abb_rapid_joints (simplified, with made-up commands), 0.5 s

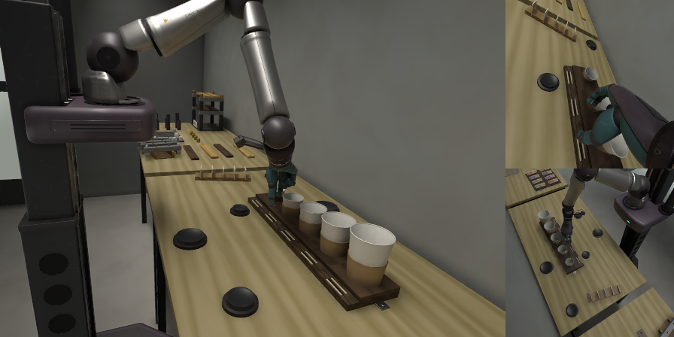R joints 11 62 -29 103 -91 -60 26, 465 -133 108, 1 -1 -100, 62 79 0, 60, tips 15 10 125, 23 85 126, 6 85 126, -10 40 66, -22 39 60. Torso joints 876. Base. Camera 68 -852 448, 39 87 -30, 92 -39 7
MoveAbsJ [10.6,61.6,-28.5,103.3,-90.8,-59.8,26.3], v10, fine, tool0;
g_MoveTo 60.0;
Set_thumb [14.8,9.8,124.5];
Set_index [23.2,84.8,125.5];
Set_middle [6.3,84.7,125.5];
Set_ring [-9.9,40.3,66.5];
Set_little [-21.5,39.0,60.0];
Set_torso [875.8];
Set_base [0.0,0.0,0.0];

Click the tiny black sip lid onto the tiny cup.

MoveAbsJ [2.0,64.1,-19.8,113.2,-78.5,-52.9,12.3], v300, fine, tool0;
g_MoveTo 60.3;
Set_thumb [14.9,9.4,124.5];
Set_index [23.3,84.6,125.5];
Set_middle [6.3,84.8,125.5];
Set_ring [-9.2,40.4,65.9];
Set_little [-21.3,39.0,60.1];
Set_base [-0.1,-0.1,0.0];
